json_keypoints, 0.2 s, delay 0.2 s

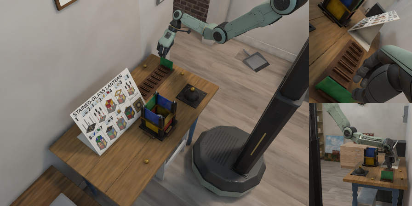R 669 -12 131, 14 5 -99, 3 100 6, 12, tips 20 40 149, 30 72 150, 8 72 150, -13 48 80. Base. Camera -16 1113 1285, 34 -51 -79, -82 -57 1
{"arm": {"points": [652.1, -18.2, 250.2, 668.3, -28.2, 130.6, 669.1, 4.2, 132.4], "thumb": [19.7, 40.3, 148.9], "index": [30.4, 71.7, 150.0], "middle": [7.9, 71.9, 149.7], "ring": [-13.4, 48.4, 79.7]}, "base": [0.0, 0.0, 0.000]}

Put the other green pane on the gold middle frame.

{"arm": {"points": [652.9, -20.8, 238.3, 669.4, -32.1, 118.9, 670.3, 0.2, 120.3], "thumb": [19.8, 40.0, 148.4], "index": [30.5, 72.0, 150.2], "middle": [7.9, 72.1, 149.7], "ring": [-13.4, 48.0, 79.4]}}
